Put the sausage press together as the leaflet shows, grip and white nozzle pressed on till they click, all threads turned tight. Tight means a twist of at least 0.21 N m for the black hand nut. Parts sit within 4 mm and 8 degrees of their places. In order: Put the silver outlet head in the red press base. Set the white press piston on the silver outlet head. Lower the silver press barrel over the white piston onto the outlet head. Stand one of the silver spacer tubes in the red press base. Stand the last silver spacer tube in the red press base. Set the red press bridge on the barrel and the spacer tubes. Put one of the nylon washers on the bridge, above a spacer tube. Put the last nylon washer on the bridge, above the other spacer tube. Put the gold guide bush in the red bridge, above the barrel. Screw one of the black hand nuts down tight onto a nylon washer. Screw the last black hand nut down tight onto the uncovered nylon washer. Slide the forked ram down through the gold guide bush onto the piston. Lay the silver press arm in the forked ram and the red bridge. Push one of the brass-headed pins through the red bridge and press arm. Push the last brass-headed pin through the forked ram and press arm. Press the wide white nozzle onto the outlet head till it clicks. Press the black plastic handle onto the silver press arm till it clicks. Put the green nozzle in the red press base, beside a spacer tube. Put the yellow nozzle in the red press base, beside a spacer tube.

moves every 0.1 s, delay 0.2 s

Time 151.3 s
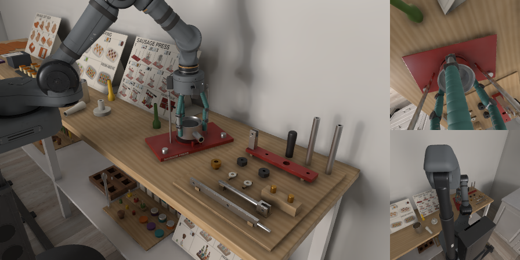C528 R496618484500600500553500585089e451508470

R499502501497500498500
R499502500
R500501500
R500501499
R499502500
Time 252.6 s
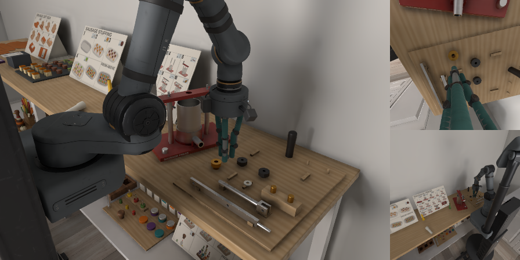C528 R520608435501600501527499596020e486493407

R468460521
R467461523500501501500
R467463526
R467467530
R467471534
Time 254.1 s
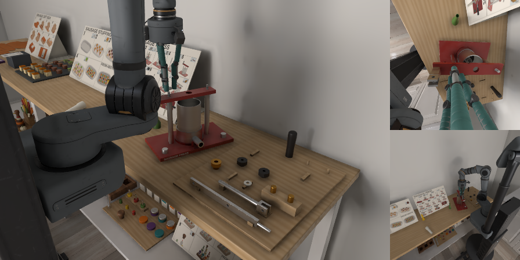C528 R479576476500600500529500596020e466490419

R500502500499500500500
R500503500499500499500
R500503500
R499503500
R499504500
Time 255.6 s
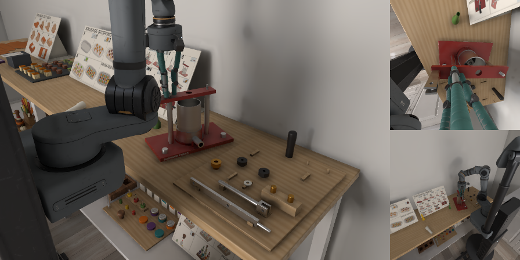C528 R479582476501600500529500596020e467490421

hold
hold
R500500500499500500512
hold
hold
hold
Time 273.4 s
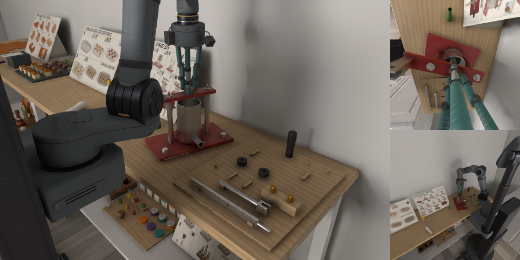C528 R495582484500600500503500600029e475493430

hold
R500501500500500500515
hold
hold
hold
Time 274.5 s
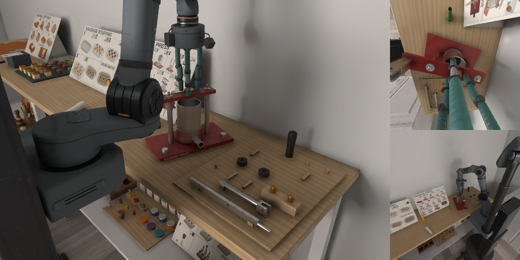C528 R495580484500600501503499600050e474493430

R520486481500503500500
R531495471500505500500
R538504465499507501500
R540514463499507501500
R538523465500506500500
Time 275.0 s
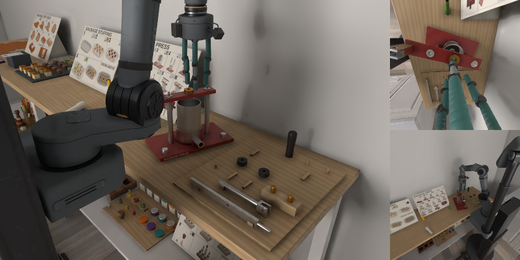C528 R505575474500600501509499600050e478492422

R534531468500506499500
R532535471500505499500
R529539473500505499500
R527542475500505499500
R523541479500504499500
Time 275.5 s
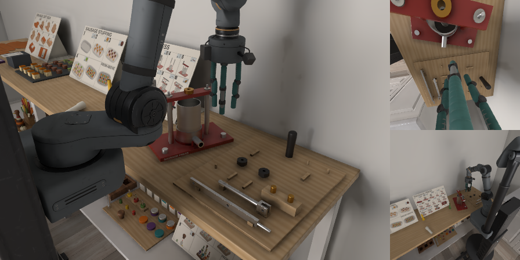C528 R525590457499600500520500598050e488495418

R519538483500503499500
R514534488
R509530491501501499500
R506525495501501499500
R503520498
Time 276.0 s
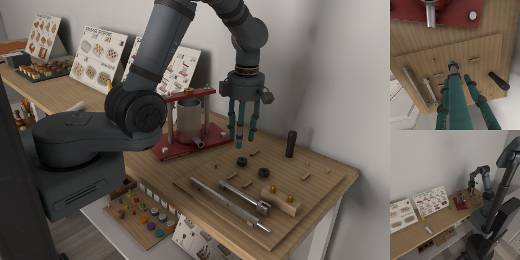C528 R537613447500600500526500597050e501501419

R501511499
hold
hold
R500500500
R500502501
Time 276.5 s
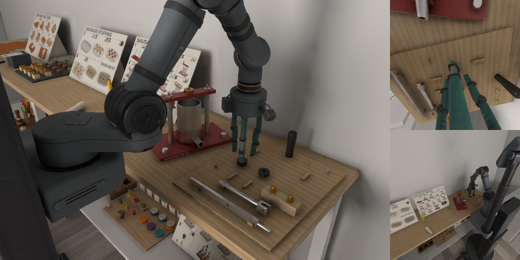C528 R537618446500600501526499597050e503503420

R500508501
R500514500
R500517500499501500500
R500515500499501500460
R500508500500500500460
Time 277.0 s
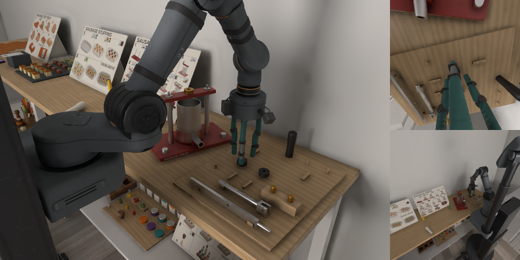C528 R537624446500600500527500596050e506506422

R500502500501499500460
R500500499500500500460
R500500500500500500462
R500500501500500500500
hold
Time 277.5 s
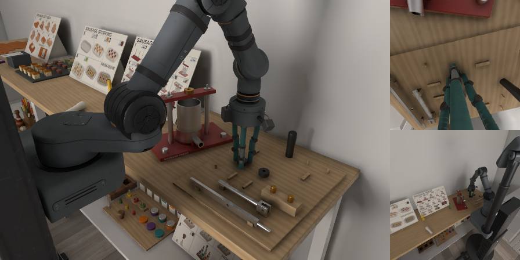C528 R537626446500600500527500596031e507507423

hold
hold
hold
hold
hold
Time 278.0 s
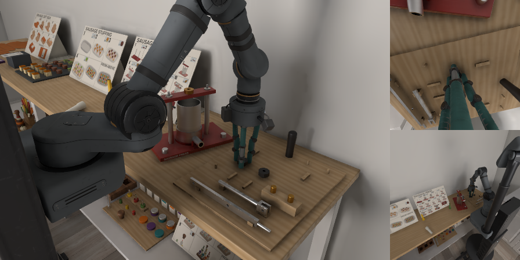C528 R537626446500600500526500596030e507507423

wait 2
R500499500
R500491500
R498480500
R492470504500497500500
R484463508500493500500
R477459513500490500500
R471457516499488501500
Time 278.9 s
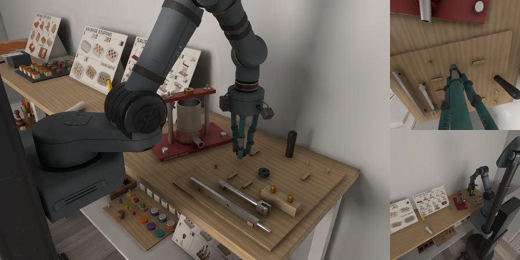C528 R534613448501600501522499598030e499500419

R468457517499487501500
R466457518499486501500
R465459519499485501500
R464462520499485501500
R461466522500483501500
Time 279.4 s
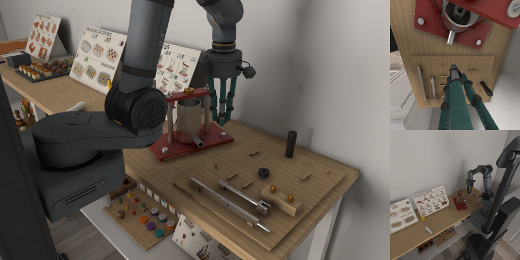C528 R515588458501600500495500600030e481492415

R458470523500482501500
R455475524499482501500
R454481525499481501500
R455488525500481501500
R460494521500483501500
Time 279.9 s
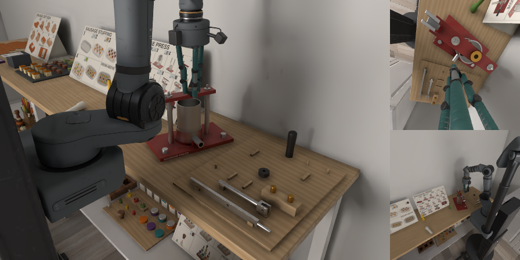C528 R491573470501600500461500592030e471490414

R471500515500488501500
R482505510500492501500
R492505505
hold
hold
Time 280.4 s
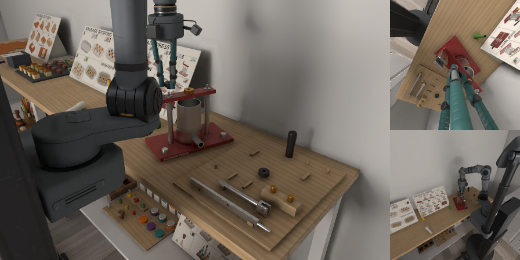C528 R479574476500600500447500585030e468490419

R500500499
R500500500500499500500
R499500500500495500500
R499501499500491500500
R499502499500493500500
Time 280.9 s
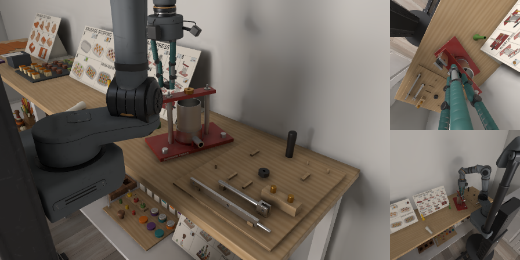C528 R479574476500600500444500583030e468490419

R500502500
R500503500
R500504500
R500504500
R500504500
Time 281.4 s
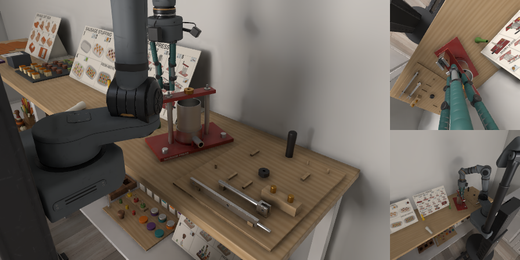C528 R479576476500600500439500579030e468490419

R500504500
R500503500
R500503500
R500503500
hold
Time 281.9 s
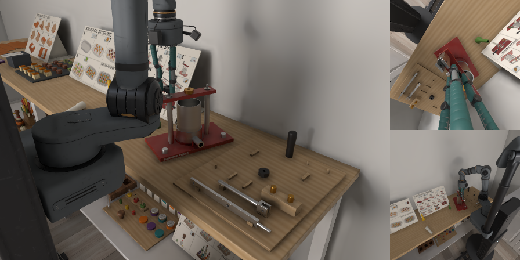C528 R479578476500600500439500579030e468490419

hold
R500500500
hold
hold
R501501500
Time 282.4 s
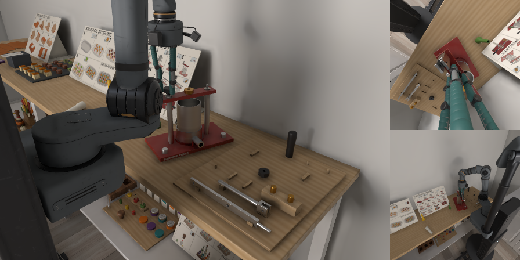C528 R479578476500600500439500579030e469491419

R501502500500504500500
R501502500500522500500
R501501500500542500500
R501501500500552500500
R501501500500553500500
R501501499500553500500
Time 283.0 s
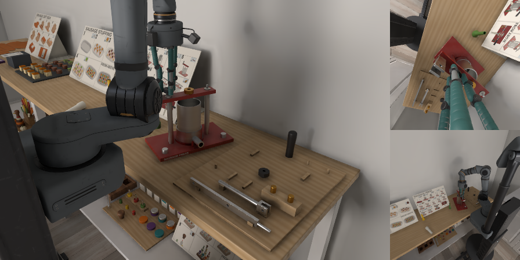C528 R479579476500600500488500599030e468490420

R501501499500554500500
R500501499500554500500e499500500
R500501499500553500500
R500501499500553500500
R500501499500553500500
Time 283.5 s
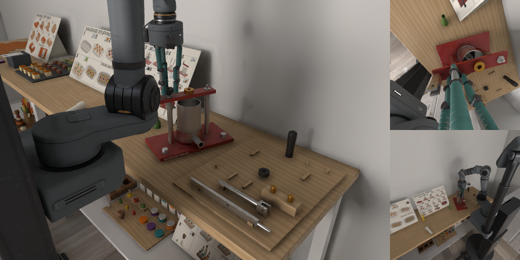C528 R479579476500600501571500570030e466490420

R500500499500553500500
R500500499500554500500
R499500499500554500500
R499500499500554500500
R499500499500553500500
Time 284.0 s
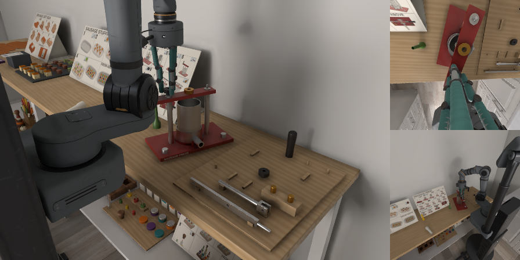C528 R479579476500600501597500476030e463490421

R499500499500553500500
R499500499500553500500
R499500500500553500500
R499500500500554500500
R499500500500553500500
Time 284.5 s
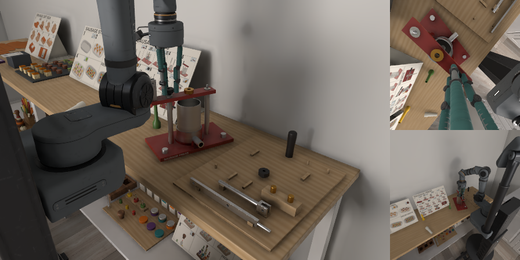C528 R480579476500600500531500405030e458490423

R499500500500553500500
R499500500500553500500
R499500500500553500500
R499500500500553500500
R499500500500553500500
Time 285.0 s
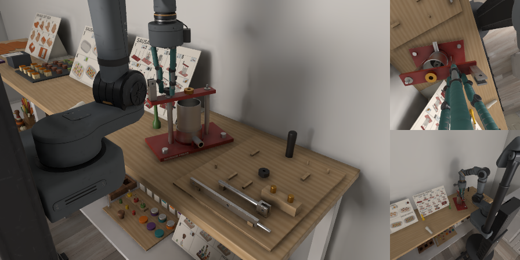C528 R480579476500600500428500430030e452490426

R499500500500553500500
R499500500500554500500
R499500500500550500500
R499500500500530500500
R500500500500510500500
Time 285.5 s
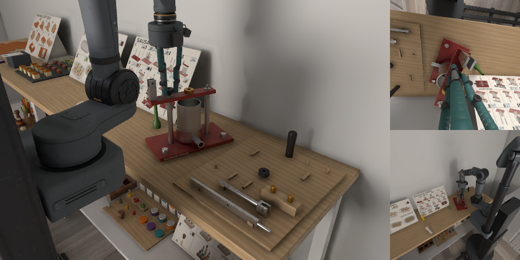C528 R479579476500600500401500514030e446490429

hold
hold
R500500500500500500510
R501500500500496500507
R501500500500477500500e508500495
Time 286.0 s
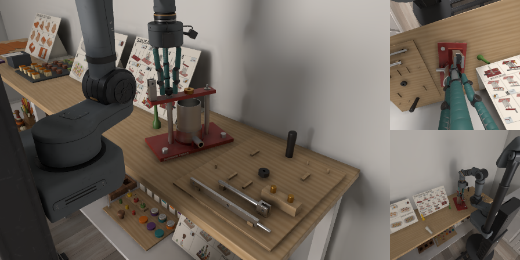C528 R479579476500600500405500531030e445490430

R501501500500457500500
R501501500500448500500
R500500500500446500500
R500499500500447500500
R500500500501447501500
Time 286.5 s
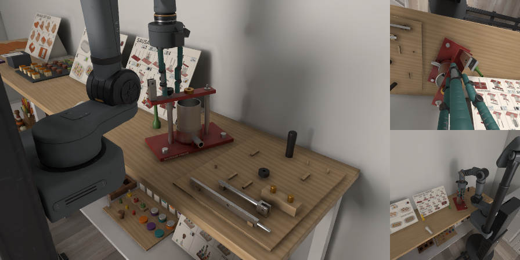C528 R480579476500600500405500468037e450490427

R500500500501446501500
R500500500500447500500
R500500500500447500500
R500500500500446500500
R501500500500446500500
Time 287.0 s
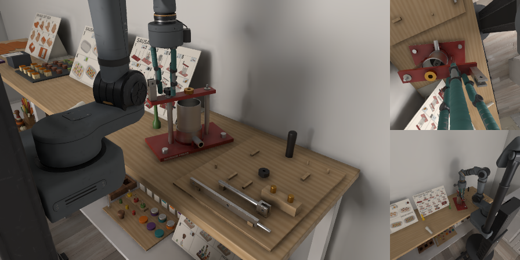C528 R479579476501600500488500401037e456490424

R501500500500447501500
R500500500500447501500
R500500500500447500500
R500500500500447500500
R500500500500447500500
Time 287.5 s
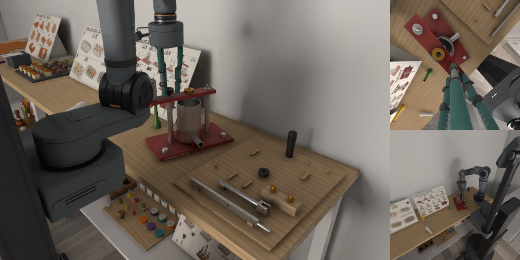C528 R480579476500600501571500430037e461490422

R500500500500447500500
R500500500500446500500
R500500500499446501500
R500500500499447501500
R501500501500447500500
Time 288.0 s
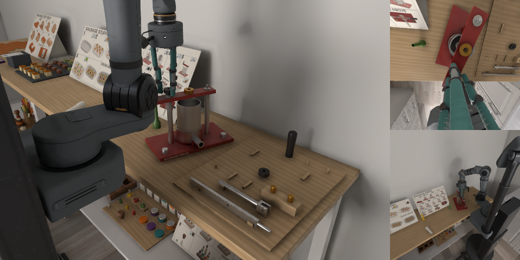C528 R479579476501600501597499525037e465490421

R500500500500446500500
R500500500500446500500
R500500500500447500500
R500500500500447500500
R500500500500451500463
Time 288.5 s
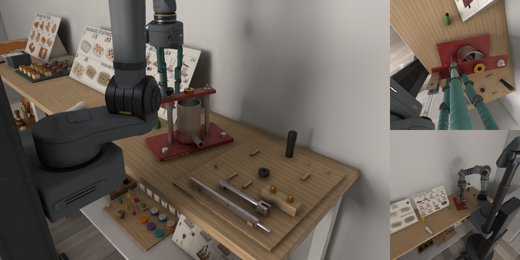C528 R479579476500600500530500595037e468490420

hold
R500500500500503500500
R501500500500529500500
R501500500500546500500
R500500500500552500500
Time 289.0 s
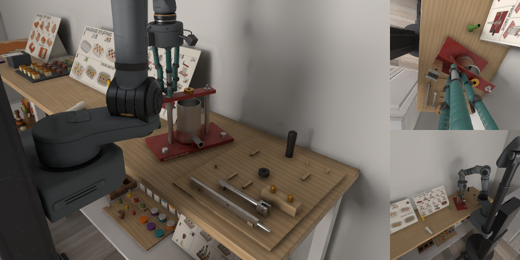C528 R479579476500600500488500599031e468490420

R500500500500553500500
R500500500500553500500
R500500500500552500500
R500500500500552500500
R500500500500553500500
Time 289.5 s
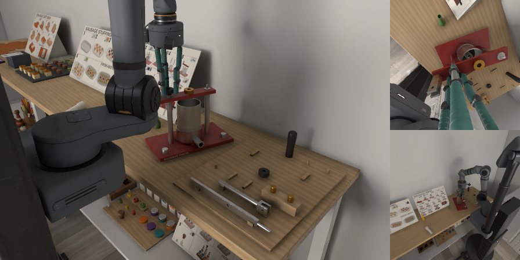C528 R479579476500600500576500565030e466490420

R500500500500553500500
R500500500500554500500
R500500501500553500500
R501499501500552500500
R501499501500553500500
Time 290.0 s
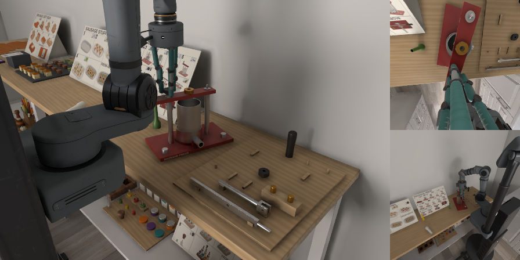C528 R479579476500600500595500470030e462490422

R501499501500553499500e494500501
R501499501500553499500
R501499501500553500500
R501499500500552500500
R501499500500552500500
